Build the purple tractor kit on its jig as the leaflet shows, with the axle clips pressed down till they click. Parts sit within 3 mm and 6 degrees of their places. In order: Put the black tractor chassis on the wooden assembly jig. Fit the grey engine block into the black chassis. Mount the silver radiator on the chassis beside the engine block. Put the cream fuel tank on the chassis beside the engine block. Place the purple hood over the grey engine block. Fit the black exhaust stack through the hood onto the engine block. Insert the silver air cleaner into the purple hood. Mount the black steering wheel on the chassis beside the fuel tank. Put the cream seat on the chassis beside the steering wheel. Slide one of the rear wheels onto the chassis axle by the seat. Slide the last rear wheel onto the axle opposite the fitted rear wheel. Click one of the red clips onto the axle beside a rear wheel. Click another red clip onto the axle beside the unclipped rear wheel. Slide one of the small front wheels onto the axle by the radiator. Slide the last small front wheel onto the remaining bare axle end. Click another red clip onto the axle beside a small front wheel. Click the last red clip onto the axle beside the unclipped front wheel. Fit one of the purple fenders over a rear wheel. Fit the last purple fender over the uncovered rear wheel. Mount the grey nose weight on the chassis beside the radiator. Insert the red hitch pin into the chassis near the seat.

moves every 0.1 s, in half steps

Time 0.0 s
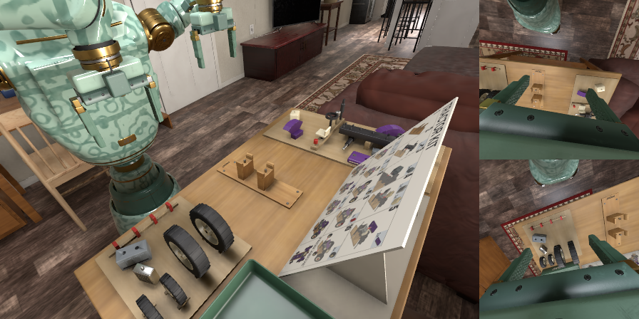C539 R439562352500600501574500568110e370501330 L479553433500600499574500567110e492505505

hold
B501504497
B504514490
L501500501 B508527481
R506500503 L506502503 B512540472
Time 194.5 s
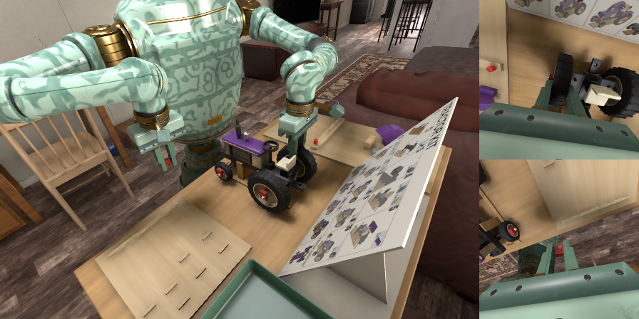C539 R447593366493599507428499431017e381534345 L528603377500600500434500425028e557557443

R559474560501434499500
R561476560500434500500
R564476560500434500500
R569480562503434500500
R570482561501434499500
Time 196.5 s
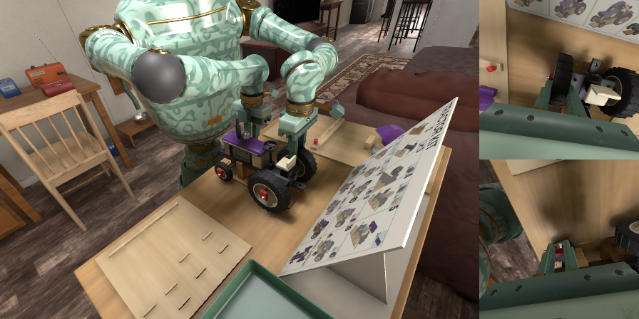C539 R498612409493600493576501434017e458536358 L528603377500600500434500425028e557557443

R500500500
hold
R496500496500498500500
R490500493499498499500
R493506496
R497512497
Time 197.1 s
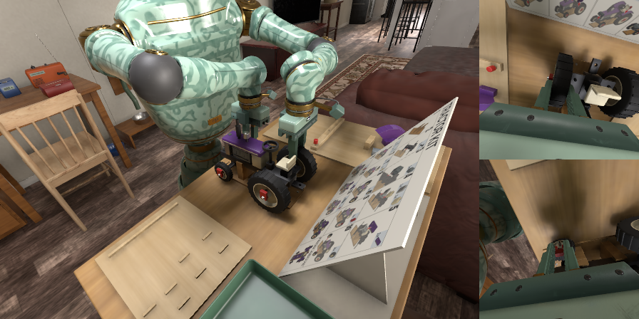C539 R497613408494600493576500435017e457536358 L528603377500600500434500425028e557557443

R500514500
R500514500
R500514500
R500514500
R500512500
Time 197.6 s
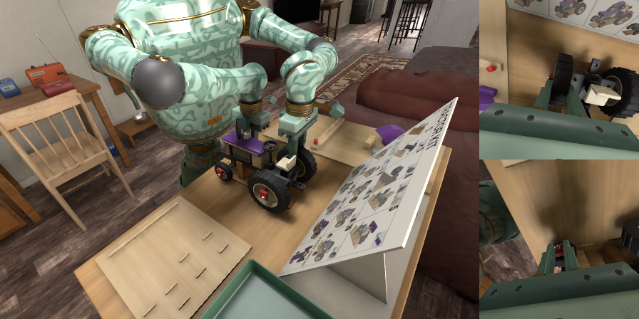C539 R497617408493600493576500435017e458539358 L528603377500600500434500425028e557557443

R500512500
R500514500
R500516500
R500514500
hold
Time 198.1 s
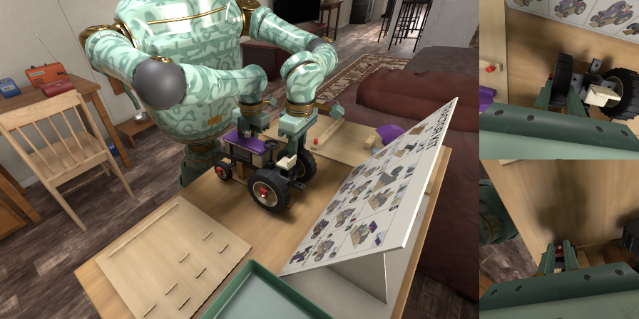C539 R497618408493599492576500435017e458539358 L528603377500600499434499425028e557558443

hold
R501500501
R501492501
R500492500
hold
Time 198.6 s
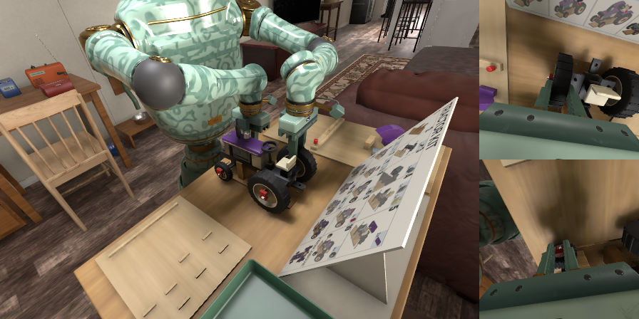C539 R497617408494600493576500435017e458539358 L528603377500600500434500425028e557557443

hold
hold
hold
hold
hold
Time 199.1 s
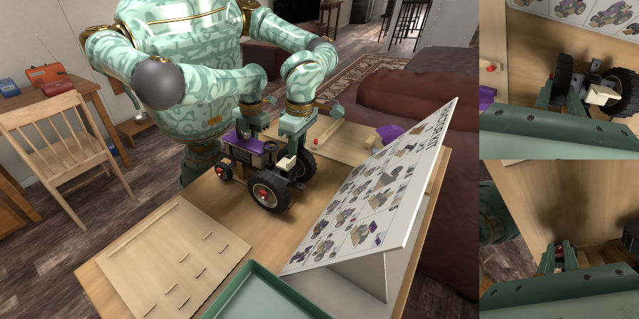C539 R497617408493600493576501435017e457539358 L528603377500600500434499425028e557557443

hold
hold
R500500500500500500500
hold
hold
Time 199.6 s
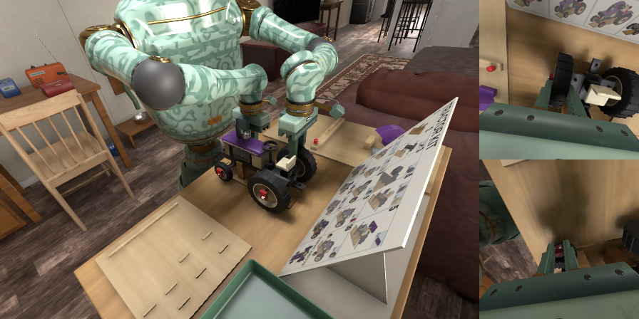C539 R497617408493600493576501435017e458539358 L528603377500600500434499425028e557557443

hold
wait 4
R500500500500500500512 L500500500500500500511
hold
hold
L499498501
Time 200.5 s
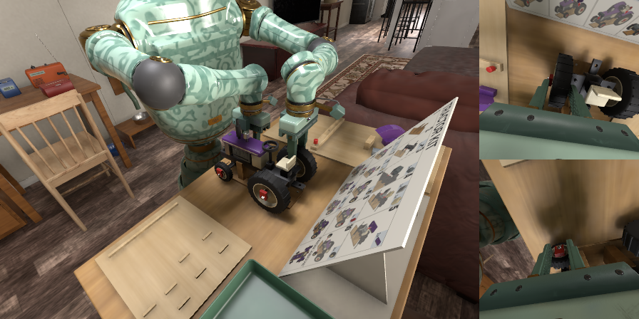C539 R497617408493600493576501435029e458539358 L528603377500600500434500425039e557557443

R499498501
R499478501499500499500
R499452501
R497426500
R497404497
